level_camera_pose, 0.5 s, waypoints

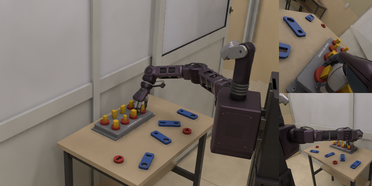R 59 1012 1842, 2 100 -1, -60 1 -80, 39, tips 13 13 104, 20 65 106, 5 64 105, -9 35 47, -18 35 43. Base. Camera 1051, 2 44 90, 100 -5 0
R515753710502600499440501420039t500500500i500500500m500500500r500500500l500500500 B500500500

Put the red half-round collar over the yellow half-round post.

R515750710502600499440501420054t500493500i500508500m500508500r500499503l500499504
